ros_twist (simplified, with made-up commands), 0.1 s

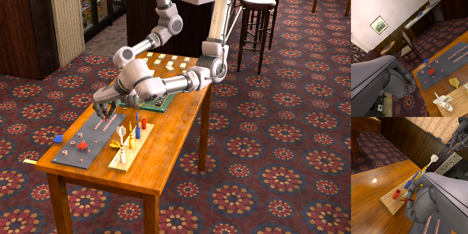R 260 -33 88, -11 7 -99, 64 77 -1, 0, tips 15 37 108, 21 54 110, 5 45 63, -12 43 56, -28 40 51. L 512 134 229, 5 -8 -100, -51 85 -10, 0, tips 15 -39 124, 21 -51 126, 5 -54 125, -12 -43 56, -28 -40 51. Base. Camera 1149 1135 940, -59 -61 -52, -73 68 2

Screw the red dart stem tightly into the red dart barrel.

right_twist: {linear: {x: 0.000, y: 0.000, z: 0.000}, angular: {x: 0.00, y: 0.00, z: 0.00}}
right_gripper: {position: 0.000}
right_thumb: {thumb_x: 0.000, thumb_y: 0.000, thumb_z: 0.000}
right_index: {index_x: 0.000, index_y: 0.000, index_z: 0.000}
right_middle: {middle_x: 0.000, middle_y: 0.000, middle_z: 0.000}
right_ring: {ring_x: 0.000, ring_y: 0.000, ring_z: 0.000}
right_little: {little_x: 0.000, little_y: 0.000, little_z: 0.000}
left_twist: {linear: {x: 0.000, y: 0.000, z: 0.000}, angular: {x: 0.00, y: 0.00, z: 0.00}}
left_gripper: {position: 0.000}
left_thumb: {thumb_x: 0.000, thumb_y: 0.000, thumb_z: 0.000}
left_index: {index_x: 0.000, index_y: 0.000, index_z: 0.000}
left_middle: {middle_x: 0.000, middle_y: 0.000, middle_z: 0.000}
left_ring: {ring_x: 0.000, ring_y: 0.000, ring_z: 0.000}
left_little: {little_x: 0.000, little_y: 0.000, little_z: 0.000}
cmd_vel: {linear: {x: -0.073, y: 0.002}, angular: {z: 0.21}}
